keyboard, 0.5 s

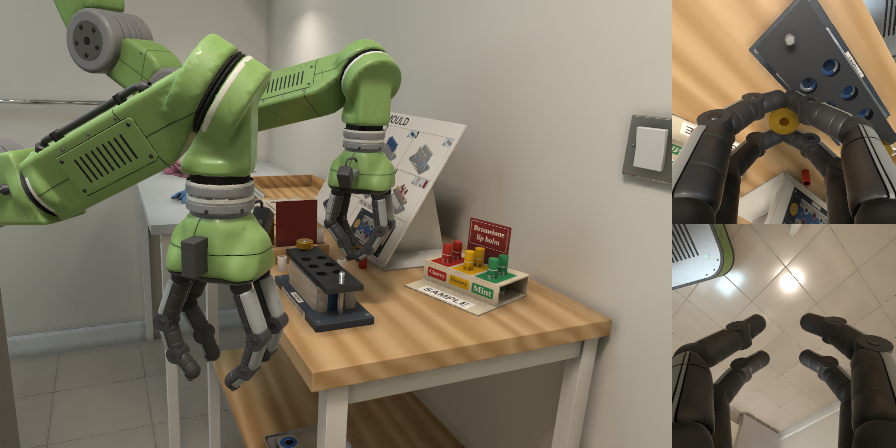R -98 272 480, 0 100 0, 94 0 -33, 28, tips 18 -22 147, 18 22 147, -18 22 147, -18 -22 147. L 44 253 790, 1 100 0, -94 1 35, 0, tips 19 6 145, 18 -6 145, -18 -6 145, -18 5 145. Base. Camera 346, 1 26 96, 100 -4 0

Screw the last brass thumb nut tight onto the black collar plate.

L> a19 r4 s26 q13
